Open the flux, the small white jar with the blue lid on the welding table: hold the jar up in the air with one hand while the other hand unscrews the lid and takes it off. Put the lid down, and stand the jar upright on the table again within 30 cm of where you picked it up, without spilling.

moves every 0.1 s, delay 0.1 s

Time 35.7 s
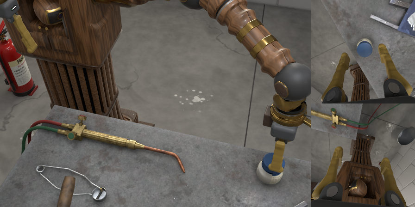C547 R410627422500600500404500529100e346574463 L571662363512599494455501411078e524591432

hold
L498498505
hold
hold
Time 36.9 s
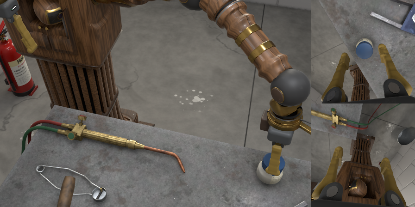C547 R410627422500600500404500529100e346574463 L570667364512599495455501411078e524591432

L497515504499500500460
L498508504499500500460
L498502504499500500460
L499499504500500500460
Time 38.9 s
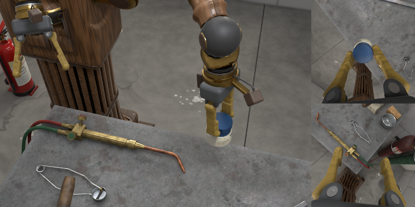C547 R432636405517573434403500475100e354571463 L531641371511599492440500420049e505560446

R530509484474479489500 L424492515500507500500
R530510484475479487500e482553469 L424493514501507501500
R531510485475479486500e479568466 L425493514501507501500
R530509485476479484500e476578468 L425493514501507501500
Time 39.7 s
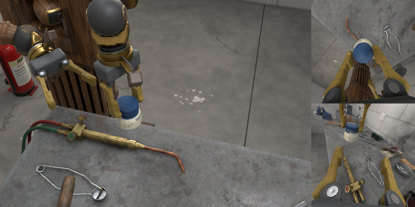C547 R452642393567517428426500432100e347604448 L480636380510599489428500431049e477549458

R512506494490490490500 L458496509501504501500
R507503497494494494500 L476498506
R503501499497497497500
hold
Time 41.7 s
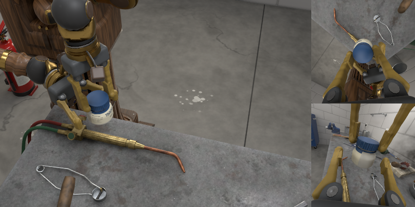C547 R467644382576500435435500424100e356626444 L467635382509599490425500434049e470547461

R506498498500500500460
R502498501500500500460
R500498502500500500460
R501498502500500500490
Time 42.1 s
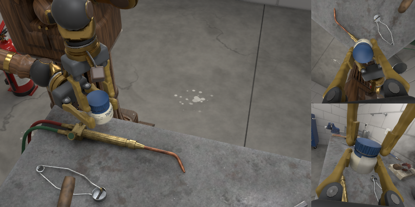C547 R469644380576501435435500424056e360626444 L467635382509599490425500434049e470547461

R501498502500500500490 L500499501499499500500
R501498503500500500490 L500499501499491500500
L500498502499480500500
L500498502499464500500e468516479
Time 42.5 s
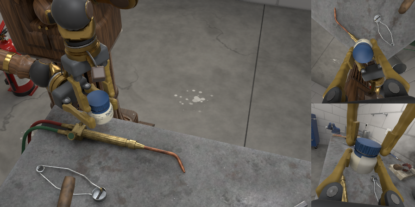C547 R470644380577501436436500423056e360626444 L467635382509599490427500431049e470548461

L500498501499452500500
L500499501499443500500
L500499501499440500500
L500499502499440500500e466526470
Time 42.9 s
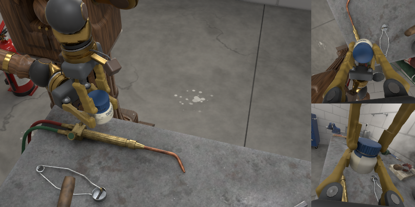C547 R470644380576501435435500424056e359626444 L467635382513599497474500403049e460550459

L500498502500442500500
L500498502500442500500e485522470
L500498502500442499500
L500498502500441500500e501516472
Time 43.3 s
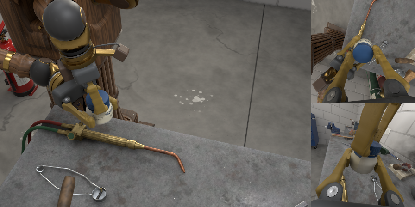C547 R469644380576501435435500424056e360626444 L467635382512599506543501410049e451555455

L500498502499441500500
L500498502499441500500e504514475
L500498502500442500500e504514476
L500498502500442500500
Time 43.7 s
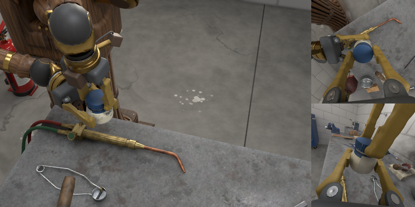C547 R469644380576500435435500424056e360626444 L467635382505599513592500460049e450558451

R501499502 L500498502500442500500e502513480
L500498502500441500500e502511482
L500498502500441500500
L500498502500441500500e502508486
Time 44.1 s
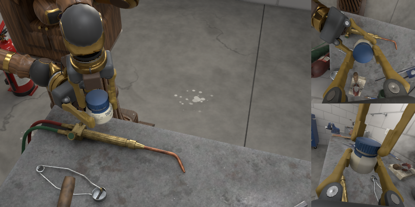C547 R469644380576500435435500424056e359626444 L467635382496599513596500528049e450558450

L500498502500442500500e501507489
L500498502500442500500e504505491
L500498502500442500500e503504493
L500497502500441500500e499504494
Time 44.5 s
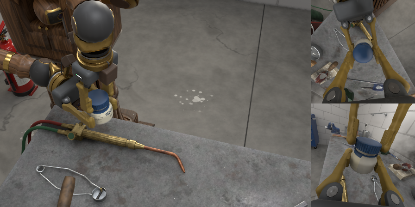C547 R469644380576500435435500424056e359626444 L467635382488599508555500583049e450558451

L500497502500441500500e498503496
L500497502499441500500e498503497
L500498502499442500500e500501498
L500498502499442501500e500501498
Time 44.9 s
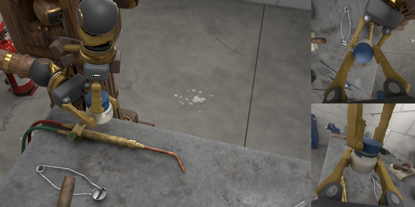C547 R469644380576500435435500424056e359626444 L467634382487599498488500599049e450556454

L500497501500442501500e500501497
L500498501500442501500e497504496
L500497501500445500500e498503495
L500497502499454500500e498504493
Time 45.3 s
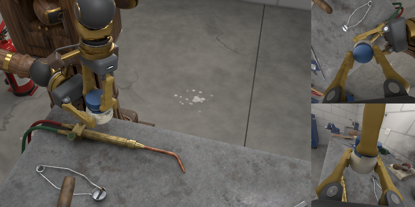C547 R469644380576501435435500424056e360626444 L467634382490599490427500569049e449554459

L500496502499466500500
L500496502500480500500
hold
hold
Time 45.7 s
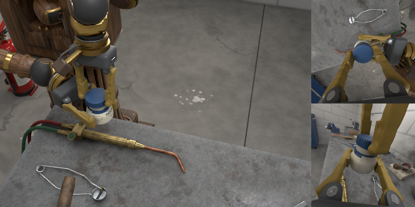C547 R469644380576501435435500424056e360626444 L466633382495599487407500536049e448553462

L501498502
hold
hold
hold
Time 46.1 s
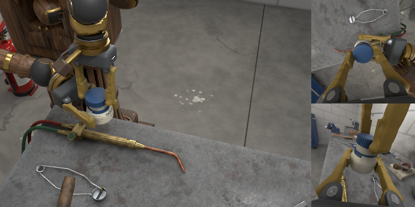C547 R470644380576501435435500424056e360626444 L467633382495599487406500535049e447553462

L502490502500502500500
L507481501500504500500
L524479498500506500500
L542486494500507500500
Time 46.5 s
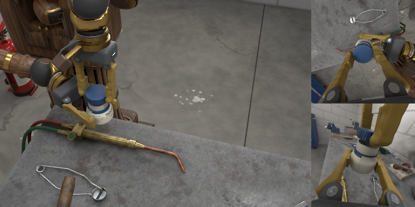C547 R469644380576501435435500424056e360626444 L468629382495599487407500538049e448553462

L558501491500507501500
L564514490500507500500
L565525491499507500500
R501497502499500499500 L563532491499506499500
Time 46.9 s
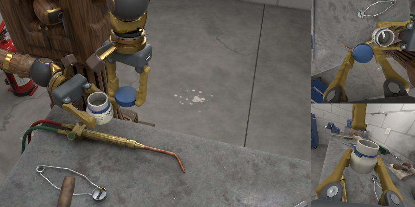C547 R470644380576501435435500424056e360626444 L486630378493599488411499546049e461551457

L561537491499506499500
R501498502 L560539491499506499500
L559540491499506499500
L559540492499506499500
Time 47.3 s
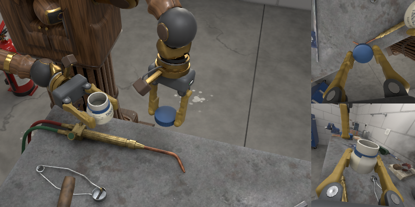C547 R470644380576500435435500424056e360627444 L507643374492599489415499552049e477555446

R500498502500500500500 L559540492500505499500
L558540492499505499500
L557542492499505499500
L553544492499506499500
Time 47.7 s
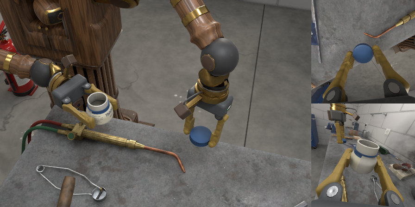C547 R469644380576500435435500424056e360626444 L527657371491599489418499558049e494564437

L544549494499506499500
L533552496499505499500
L519547498499504500500
L509537500
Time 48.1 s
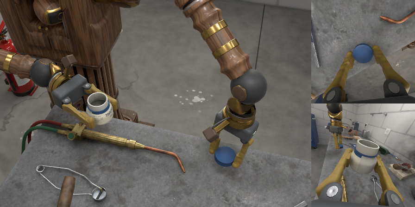C547 R469644380576500435435500424056e360626444 L542674368491599490423499563049e508578430

L502526501499502500500
L500517502
L500509502
L500504502
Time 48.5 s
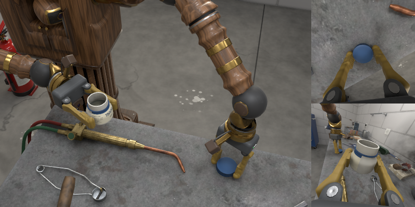C547 R469644380576500435435500424056e360626444 L543683368490599490424499565049e512585427

hold
hold
R501498502 L499500502500500500521
hold
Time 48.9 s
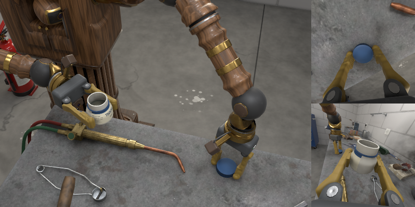C547 R469644380576500435435500424056e360626444 L543684368491599490424500565049e512586427

hold
L501500501
hold
hold
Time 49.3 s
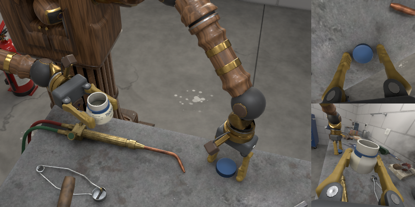C547 R469644380576500435435500424056e360626444 L543684368491599490424500565070e512585427

L500494501
L500485501
L497469502
L491454504500499500500
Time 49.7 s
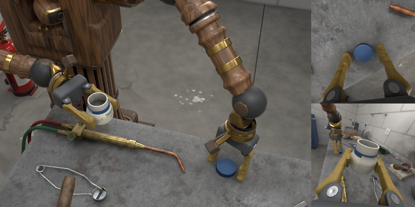C547 R470644380576500435435500424056e360626444 L543682368491599490424500565070e511585427

L480445506500497500500
L467445508500494500500
L456448510501493499500
L449452511501492499500
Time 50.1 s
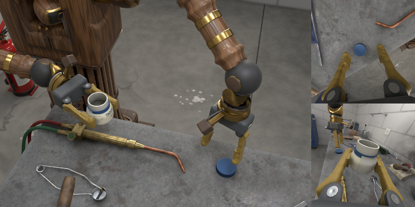C547 R470644380576500435435500424056e360627444 L536664369491599489421500562070e505573432

L445454512501491500500
L444455512501491500500
L444455512501491500500
L444455512501491500500e451488512
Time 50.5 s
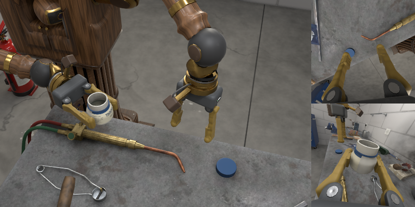C547 R470644380576500435435500424056e360627444 L517648373494599488415501553070e488560440

L443457512501491500500
L442459512502491500500
L440464513502490500500
L436469513501490501500
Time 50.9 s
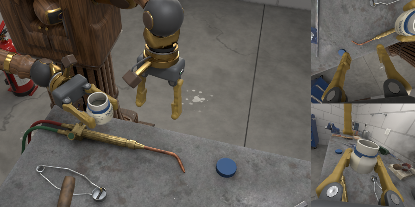C547 R470644380576500435435500424056e360627444 L498634376496599489410501544070e471553449

L435477513501490501500
L436484513501490501500
L444492512502491500500
L456497509501493500500
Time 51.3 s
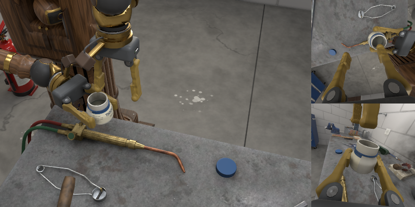C547 R469644380576500435435500424056e360627444 L476626380497599489405500532070e454552458

L472499506
L486500505500498501500
L495500503
hold
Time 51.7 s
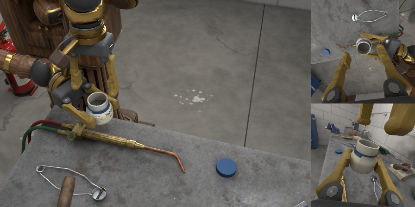C547 R469644380576500435435500424056e360626444 L467626382498599490404501527070e445554462

hold
L501507502
L501514502e507506479
L501520502e511504479
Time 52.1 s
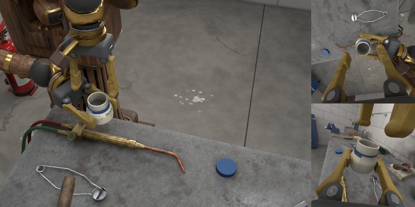C547 R469644380576500435435500424056e360626444 L466627382497599490404500527070e445554462

L500519501
L500517502
L500513502500500500460
L500508502500500500460
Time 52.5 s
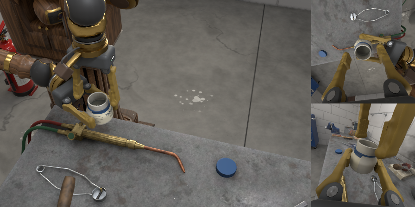C547 R469644380576500435435500424056e360626444 L466634382497599490404500527070e448554461

L501503501500500500460
L501500502500500500460
L500499502500500500490
L500499502500500500490
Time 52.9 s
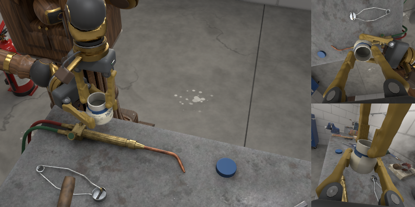C547 R469644380576500435435500424056e360626444 L467635382497599490404500527043e448554460

R501497503500500500534 L500499502500500500490
hold
hold
hold
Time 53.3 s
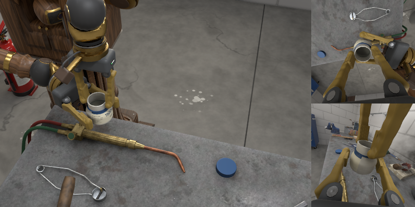C547 R469644380576501435435500424078e360626444 L466635382497599490404500527042e448554460

hold
hold
L502499500
L509499494500499500500
